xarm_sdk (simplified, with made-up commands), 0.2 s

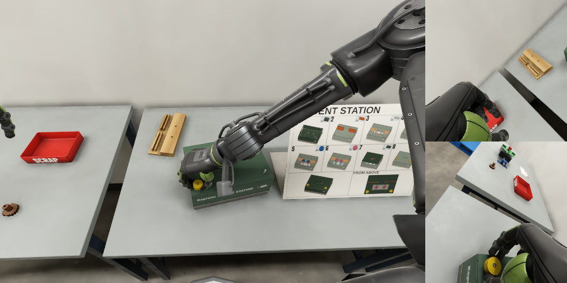R 387 -28 118, 1 0 -100, 41 91 1, 29, tips 14 24 124, 24 68 125, 6 68 126, -10 40 66, -21 39 60. L 434 332 333, 0 0 -100, -94 34 0, 11, tips 15 -29 124, 15 -65 126, 6 -44 74, -10 -40 66, -21 -39 59. Base. Camera 99 -13 628, 64 -13 -76, -20 -98 0
right.set_servo_cartesian([387.2, -28.4, 118.1, 179.7, 0.3, 155.5])
right.set_gripper_position(254)
right.move_thumb(14.5, 24.3, 124.3)
right.move_index(24.0, 67.8, 125.3)
right.move_middle(6.0, 68.0, 125.5)
right.move_ring(-10.0, 40.3, 65.9)
right.move_little(-21.1, 38.8, 59.7)
left.set_servo_cartesian([433.7, 331.6, 333.5, -179.9, 0.3, -109.8])
left.set_gripper_position(95)
left.move_thumb(15.4, -28.6, 124.2)
left.move_index(15.3, -65.2, 125.7)
left.move_middle(6.3, -43.6, 74.2)
left.move_ring(-10.1, -40.1, 66.0)
left.move_little(-21.4, -38.8, 59.3)
base.move(0.0, 0.0, 0.0)

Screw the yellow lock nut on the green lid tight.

right.set_servo_cartesian([386.8, -29.3, 118.1, 179.7, 0.3, 152.5])
right.set_gripper_position(216)
right.move_thumb(15.5, 23.3, 124.3)
right.move_index(24.0, 62.8, 125.3)
right.move_middle(6.0, 63.0, 125.6)
right.move_ring(-10.1, 40.5, 65.0)
right.move_little(-20.9, 38.7, 59.8)
left.set_servo_cartesian([433.6, 331.5, 333.4, -179.9, 0.4, -109.8])
left.set_gripper_position(92)
left.move_thumb(15.4, -28.4, 124.2)
left.move_index(15.1, -65.3, 125.7)
left.move_middle(6.3, -43.5, 74.1)
left.move_ring(-10.2, -40.0, 65.8)
left.move_little(-20.7, -38.9, 58.5)
base.move(0.1, 0.0, 0.0)
